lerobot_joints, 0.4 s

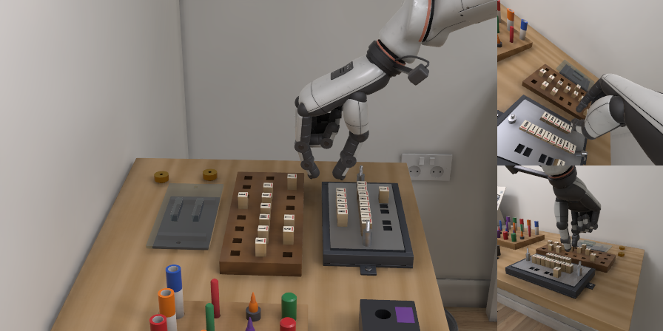R joints 68 0 115 27 50 -84, 356 -434 92, 2 -2 -100, 92 -38 3, 7, tips 22 46 176, 22 88 179, 9 62 102, -14 57 88, -30 55 80. Torso joints 365. Base. Camera 781 586 642, -25 -86 -44, -96 28 -2
{"j1.pos": 68.3, "j2.pos": 0.0, "j3.pos": 115.2, "j4.pos": 27.5, "j5.pos": 50.1, "j6.pos": -84.3, "grip.pos": 5, "thumb_x.pos": 21.5, "thumb_y.pos": 46.2, "thumb_z.pos": 176.5, "index_x.pos": 22.4, "index_y.pos": 88.0, "index_z.pos": 178.6, "middle_x.pos": 9.3, "middle_y.pos": 61.8, "middle_z.pos": 101.7, "ring_x.pos": -14.0, "ring_y.pos": 57.4, "ring_z.pos": 87.9, "little_x.pos": -30.4, "little_y.pos": 54.6, "little_z.pos": 80.0, "t1.pos": 364.9, "forward.pos": 0.0, "left.pos": 0.0, "turn_left.pos": 0.0}

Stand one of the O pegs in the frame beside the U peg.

{"j1.pos": 59.9, "j2.pos": 8.7, "j3.pos": 107.1, "j4.pos": 28.2, "j5.pos": 43.3, "j6.pos": -75.2, "grip.pos": 5, "thumb_x.pos": 21.4, "thumb_y.pos": 46.3, "thumb_z.pos": 176.5, "index_x.pos": 22.4, "index_y.pos": 88.0, "index_z.pos": 178.4, "middle_x.pos": 8.3, "middle_y.pos": 61.4, "middle_z.pos": 105.8, "ring_x.pos": -14.0, "ring_y.pos": 57.6, "ring_z.pos": 92.2, "little_x.pos": -29.4, "little_y.pos": 54.6, "little_z.pos": 83.3, "t1.pos": 364.8, "forward.pos": 0.1, "left.pos": 0.0, "turn_left.pos": 0.0}
